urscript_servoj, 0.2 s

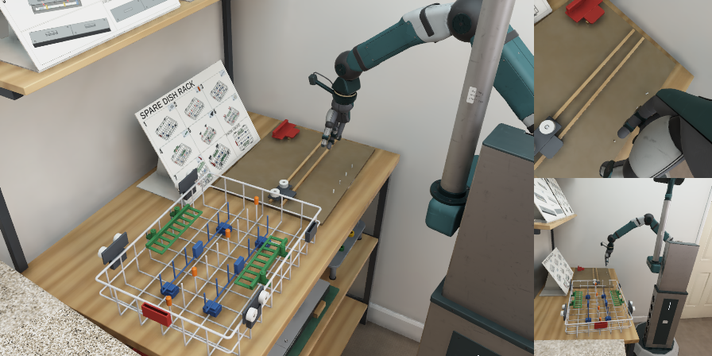R joints -84 43 87 46 78, 82 581 175, -59 -1 -81, 80 13 -59, 22, tips 15 21 125, 15 72 126, 6 44 74. Torso joints 751. Base. Camera -1046 -105 998, 63 51 -58, 63 -78 0
servoj([-1.4712, 0.7517, 1.5139, 0.8048, 1.3573])
rq_move(196)
set_thumb([0.015, 0.021, 0.125])
set_index([0.015, 0.072, 0.126])
set_middle([0.006, 0.044, 0.074])
set_torso([0.751])
set_base([0.000, 0.000, 0.0000])

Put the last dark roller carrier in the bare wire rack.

servoj([-1.4814, 0.7708, 1.5148, 0.7300, 1.2712])
rq_move(198)
set_thumb([0.015, 0.021, 0.124])
set_index([0.015, 0.072, 0.125])
set_base([0.000, 0.000, -0.0002])
